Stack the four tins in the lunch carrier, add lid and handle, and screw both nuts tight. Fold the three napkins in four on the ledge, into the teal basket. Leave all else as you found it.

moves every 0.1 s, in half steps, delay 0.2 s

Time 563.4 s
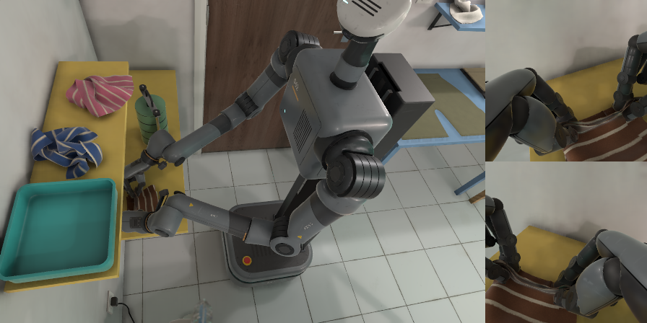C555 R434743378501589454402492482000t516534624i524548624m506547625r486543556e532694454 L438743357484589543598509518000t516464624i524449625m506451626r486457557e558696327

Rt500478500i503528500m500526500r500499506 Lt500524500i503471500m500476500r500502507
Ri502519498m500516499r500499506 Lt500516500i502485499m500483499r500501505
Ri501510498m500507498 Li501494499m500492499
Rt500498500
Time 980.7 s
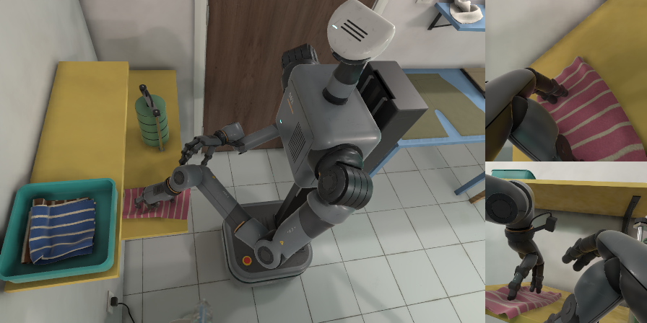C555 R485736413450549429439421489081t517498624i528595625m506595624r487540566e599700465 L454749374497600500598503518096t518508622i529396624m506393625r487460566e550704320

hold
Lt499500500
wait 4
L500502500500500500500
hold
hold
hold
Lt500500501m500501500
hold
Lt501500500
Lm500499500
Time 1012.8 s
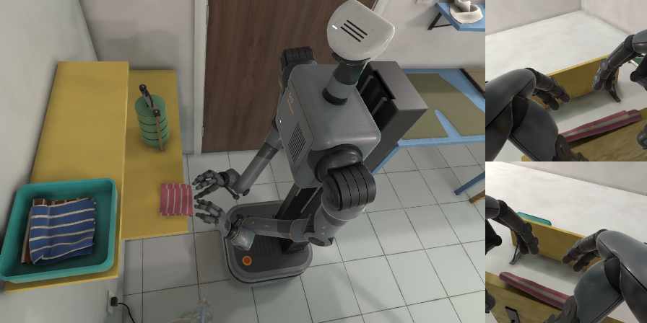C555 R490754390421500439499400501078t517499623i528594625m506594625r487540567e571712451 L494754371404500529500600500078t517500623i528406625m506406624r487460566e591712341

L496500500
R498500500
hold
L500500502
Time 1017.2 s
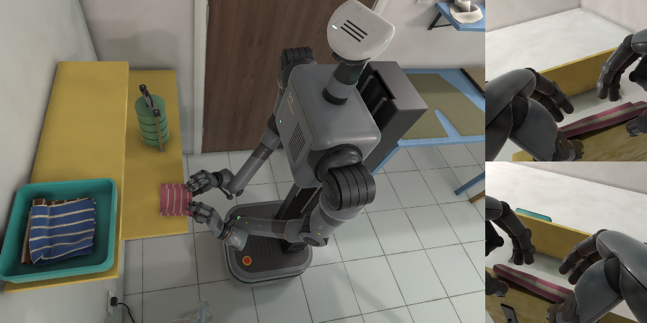C555 R483753389421500439500400501038t517516624i526573625m506568625r487540567e567712450 L486752370404500529500600500034t517480623i526429625m506430625r487460566e587712340

R500498500t500506500i499494500m500494500 L502496500t499496500i499506500m500505500
R500496502t500506500i499493500m500494500 Lt499496500i499506500m500505500
Rt500506500i499493500m500494500 L500498500t500496500i499506500m500505500
R500498500t500506500i499493500m500494500 Lt500496500i499506500m500505500
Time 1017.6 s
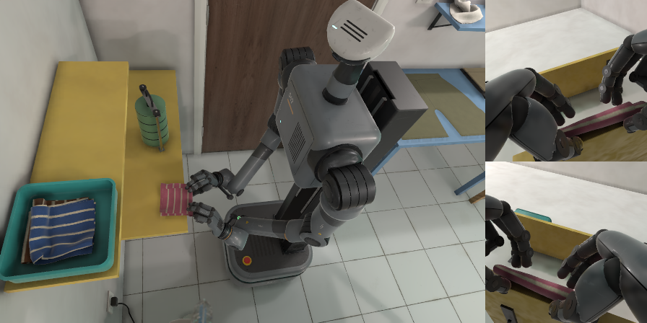C555 R483752389421500439500400501024t517522624i525565625m506561625r487540567e567712450 L487752370404500529500600500023t517476623i525436625m506436625r487460566e588712340

R500498500t500506499i499493499m500494499 L500498500t500496500i499506500m500505500
R500498500t500506499i499493499m500494499 L500498500t500496500i499506500m500505500
R500498500t500506500i499494500m500494500 L500498500t500496500i499507499m500505500
Ri500495500m500495500 L500498500t500495500i499507499m500505500
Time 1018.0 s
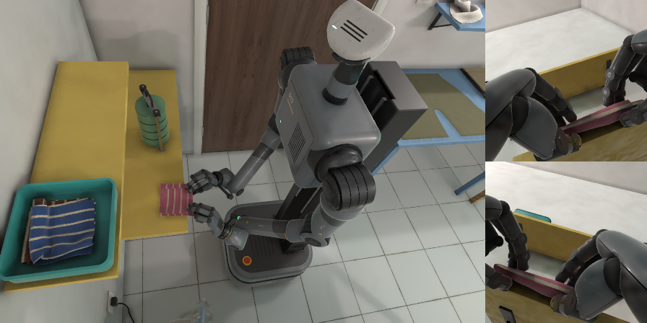C555 R483752389421500439500400501009t517529624i524556625m506553625r487540567e568712451 L486751370404500529500600500012t517471623i524443625m506442625r487460566e588712340

Rt500505500i499494499m500496500 L500498500t500495500i499506499m500505500
Rt500507500 Lt500495500m500506500
Rt500504499i500496499m500498499 Lt500495500
Rt501515495i499492497m500493496r500500499 Lt500493500m500504499
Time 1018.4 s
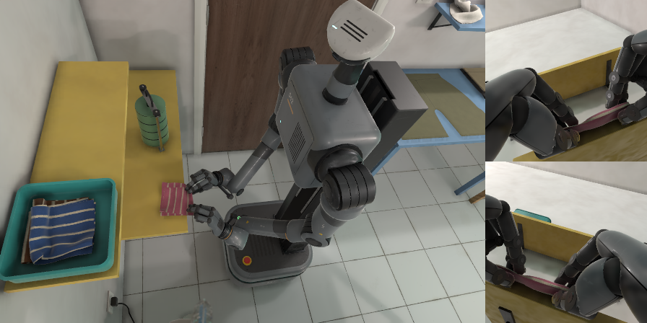C555 R483752389421500439500400501002t517532624i524552625m506549625r487540567e568712451 L487751371404500529500600500002t517467624i524449625m506448625r487460566e588712340

Rt503526490i499486494m500487493r500500497 Lt501491498i500505499m500505498
Rt504534485i499482492m500484490 Lt502480493i499511496m500511495r500500498
Rr500500497 Lt504469487i499517493m500516491r500500497
Rr500500497 Lt504467485i498519492m500517490
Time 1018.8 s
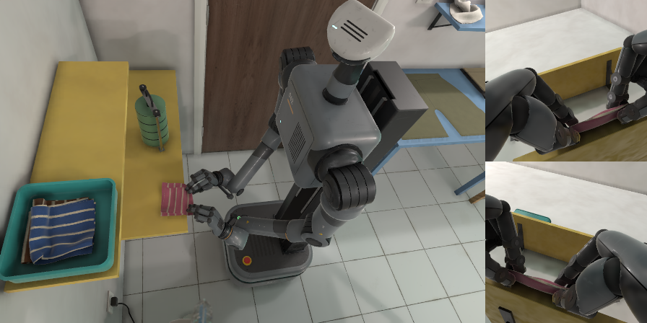C555 R483752389421500439500400501000t517534624i524551625m506549625r487540565e568712451 L487751371404500529500600500000t517466625i524449625m506450626r487460566e588712340

Rr500500497 Lr500500497
Rr500500497 Lt504466485r500500497
R500500500r500500497
Lr500500497
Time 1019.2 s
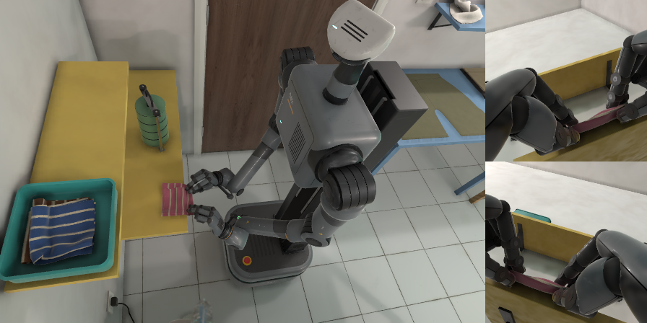C555 R483751389421500439500400501000t517535624i524552625m506548625r487540561e568712451 L487751371404500529500600500000t516466624i524450625m506452625r487459562e588712340

Rr500501498
Lr500499497
Rr500501499
Rr500501499 Lr500499498
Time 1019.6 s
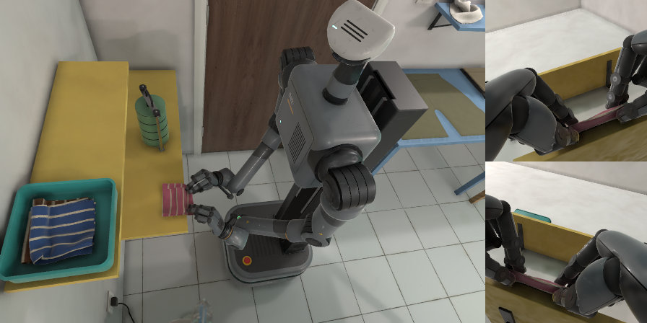C555 R483751389421500439500400501000t517535624i524552625m506548625r487541558e568712451 L487751371404500529500600500000t516466624i524450625m506452625r487459559e588712340

R500498500500500498500r500501499 L500498500r500499499
R504492500503500494500r500501499 L502492500500500496500r500499499
R506484503503500492500e527494529 L504484500501500492500e532496485
R504474502501500490500e528492539 L504476500501500488500e541492474
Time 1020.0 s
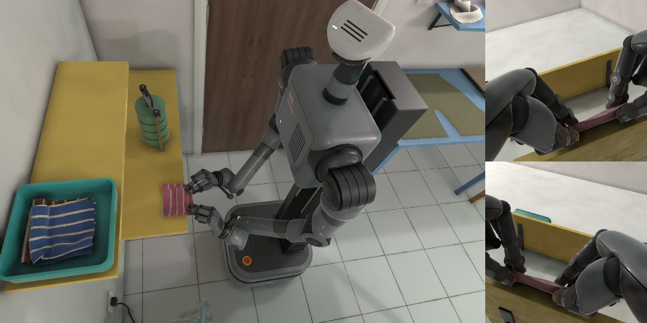C555 R483751389421501439499400500000t517535624i524552625m506548625r487542557e570712452 L487751371404501529501600500000t516466624i524450625m506452625r487458557e590712340

R498468500501500486500e530490543 L500470498503500486500e545490472
R492470497504500480500e534488540 L492468497504500480500
R486472497504500476500e535488528 L486470497504500476500
R484472496503500474500 L484472496504500476500
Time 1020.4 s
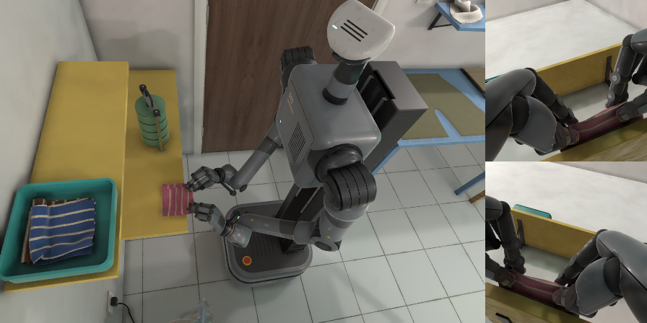C555 R484747389421507439492400499000t517535624i524552625m506548625r486543556e574711458 L487746371404508529508600501000t516466624i524450625m506452625r486457557e597711336

R482472498505500474500 L482472496504500476500
R480472498504500476500 L480474496505500474500
R478474498504500476500 L480476496504500476500
R478476496504500476500 L478476496504500476500
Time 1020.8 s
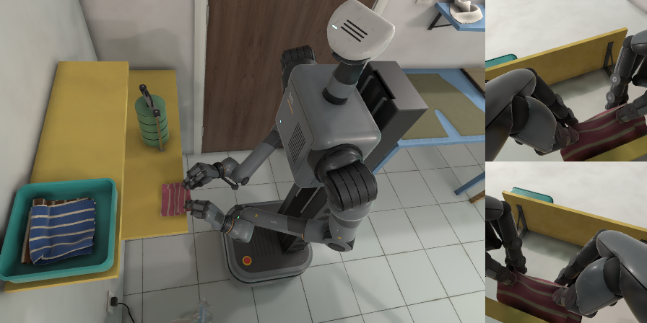C555 R480741388425526440471404495000t517535624i524552625m506548625r486543556e583708463 L483740370408525529528596505000t516466624i524450625m506452625r486457556e607708337

R478476496504500476500 L478476496504500476500
R478476496502502476500 L478474496504500476500
R476474496502502476500 L478474496504500476500
R478476498504500476500 L478476496502500476500
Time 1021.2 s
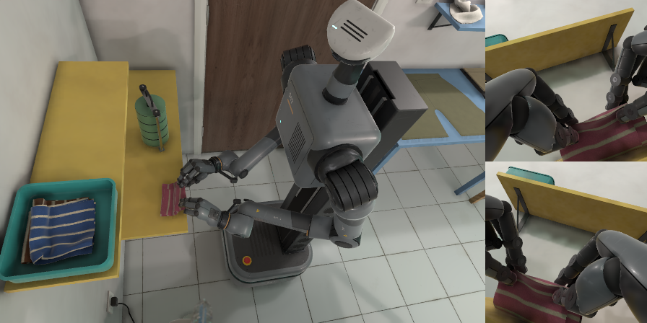C555 R475736388431541441455411492000t517535624i524552625m506548625r486543556e588707461 L478736369414541531545589508000t516466624i524450625m506452625r486457556e610707340

R478476496504500476500 L478476496502500476500
R476474498504500476500 L476476496504500476500
R478474496504500476500 L478476496504498476500
R482476496504500478500 L482476496504500478500
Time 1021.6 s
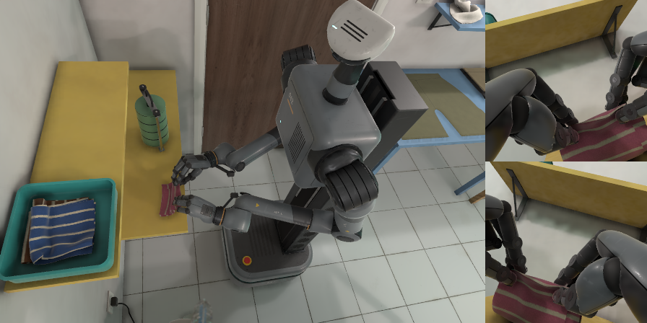C555 R471732387439554442440421490000t517535624i524551625m506548625r486543556e590706456 L474731368422554532560579511000t516465624i524450625m506452625r486457556e610706345

R484478498504500478500 L486478497504500478500
R486476499504500478500 L486478497502500478500e483502524
R486476499504500480500e489504471 L486478497502500478500e480504516
R486478499504500480500e482506482 L486476497504500480500e477508506
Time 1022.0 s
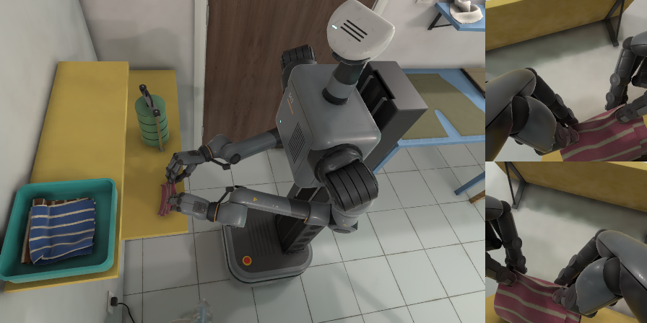C555 R467727386449565444428432487000t517535624i524551625m506548625r486543556e590707448 L470727367432565534572568513000t516465624i524450625m506452625r486457556e607707352

R484478498504500480500e475510489 L486476499504500480500e474510497
R484476498504500478500e468510497 L484476498504500480500e469512487
R486480497504500482500e468510503 L486480499504500482500e470512483
R492488499503500490500 L492488497501500490500e483506488
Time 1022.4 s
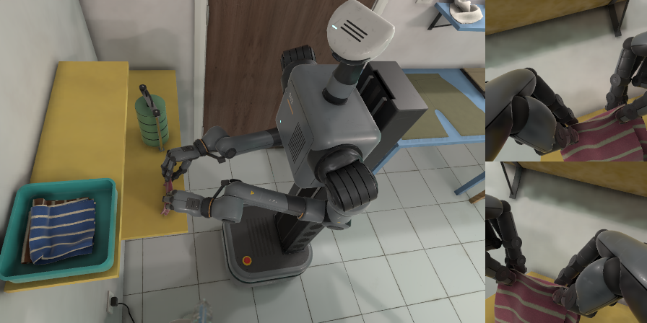C555 R464723386460574446418444485000t517535624i524551625m506548625r486543556e584709446 L467722367443574536582556515000t516465624i524450625m506452625r486457556e602709351

Le494502495
R502498500
L502500500
hold
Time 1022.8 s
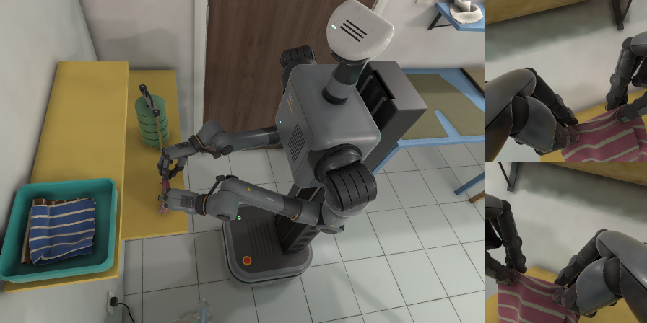C555 R463721386465577447415450484000t517535624i524551625m506548625r486543556e582710446 L466720367448577537585550515000t516465624i524450625m506452625r486457556e599709350

hold
L500498500
R500494500 L500494500
R500484500e500486502 L500484500e500484500
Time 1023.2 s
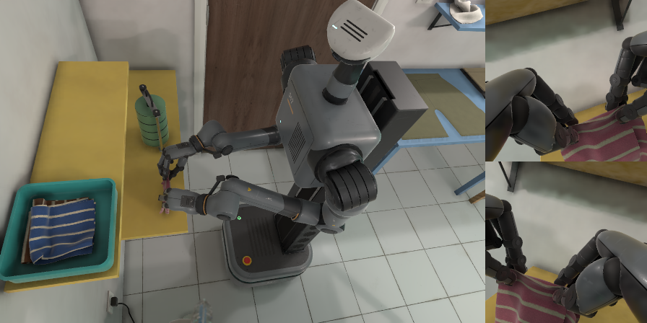C555 R463721385465577447415450484000t517535624i524551625m506548625r486543556e582709446 L466720367448577537585551515000t516465624i524450625m506452625r486457556e599709350

R500474500e500472502 L500474500e500472500
R500466500e500462502 L500466500e500462500
R500462502e500460500 L502462500e500460500
R500452500e500458500 L500452500e500458500
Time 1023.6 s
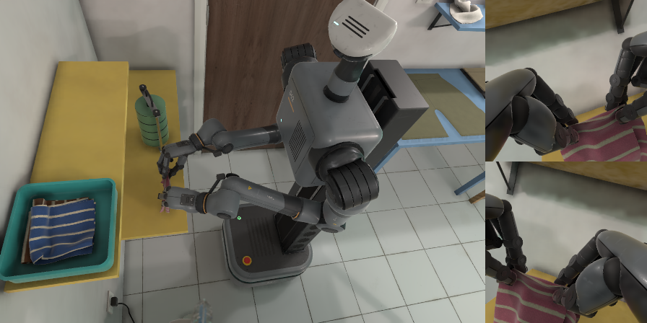C555 R463716385464577447415450484000t517535624i524551625m506548625r486543556e582705446 L466716367448577537585551515000t516465624i524450625m506452625r486457556e599704350

R500446500e500458500 L500446500e498458500
R500450500e500458500 L500450500e498458500
R500458500e500458500 L500458500500500498500e500458500
R500458500e500458500 L500458500e500458500
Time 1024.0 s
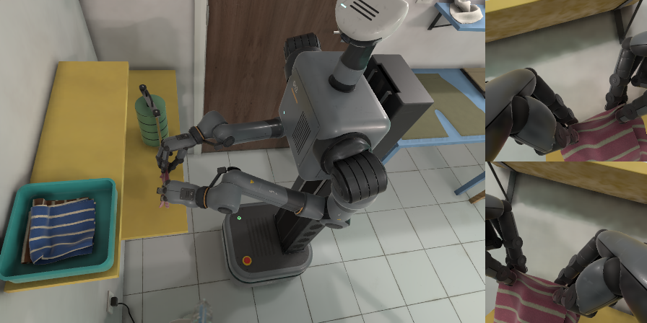C555 R463706386464577447415450484000t517535624i524551625m506548625r486543556e582695446 L466705367448577537585551515000t516465624i524450625m506452625r486457556e599695350

R500454500e500458500 L500454500e500458500
R500458500e502458500 L500458500e502458498
R500458500e502458500 L500458500e502458498
R500460500e502458500 L500460498e502456500
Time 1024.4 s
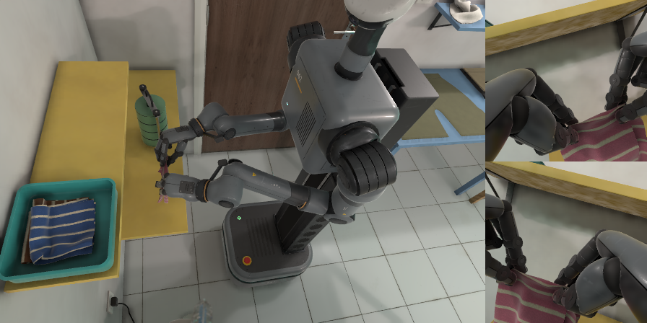C555 R463697385465577447415450484000t517535624i524551625m506548625r486543556e582686446 L466696367448577537585550516000t516465624i524450625m506452625r486457556e599686350

R500458500e500458500 L500458498e502458500
R500460502e502458502 L500460500e502458500
R500456502e500458502 L500456500e502458500
R502458500e502458500 L502458500e502458500
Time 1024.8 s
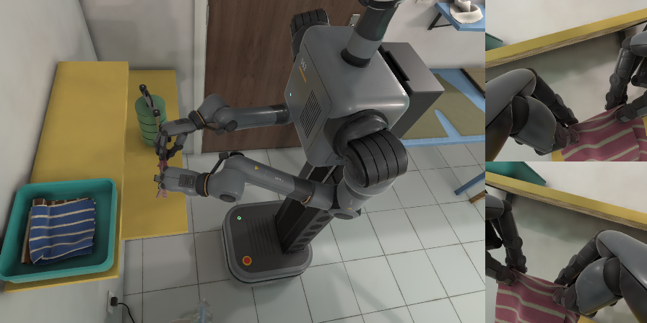C555 R463689385465577447415450484000t517535624i524551625m506548625r486543556e582679446 L466688367448577537585550515000t516465624i524450625m506452625r486457556e599679350

R500456500e500458500 L502458500e502458498
R500456500e500458500 L500456500e500458498
R500460500e500458502 L500458500e500458500
R500460500e502458500 L500458500e500458500
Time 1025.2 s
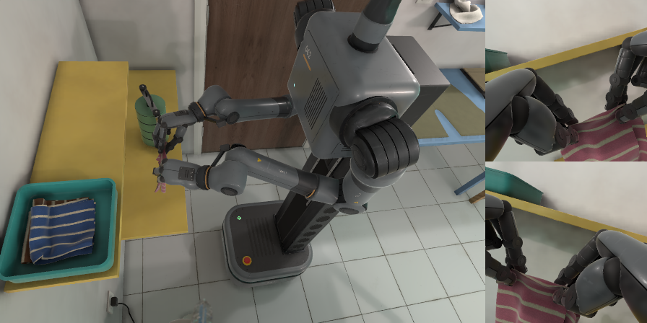C555 R463678386464577447415450484000t517535624i524551625m506548625r486543556e582668446 L466678367448577537585550516000t516465624i524450625m506452625r486457556e599668350

R500458500e500458500 L500460500e500458500
R500456500e500458500 L500456500e500458500
R500458500e500458502 L500458498e500458500
R500460500e500458500 L500458500e500458498
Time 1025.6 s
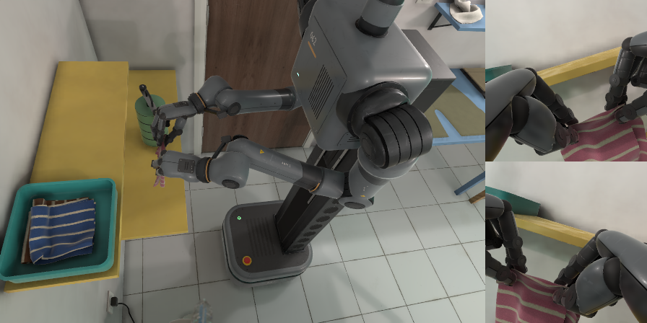C555 R463669385465577447415450484000t517535624i524551625m506548625r486543556e582659446 L466669367448577537585550515000t516465624i524450625m506452625r486457556e599659350

R500458500e500458500 L500458500e500458498
R500456502e500458500 L500456500e500458500
R500458500e500458500 L500458500e502458500
R500462500e502458502 L500462500e502458500
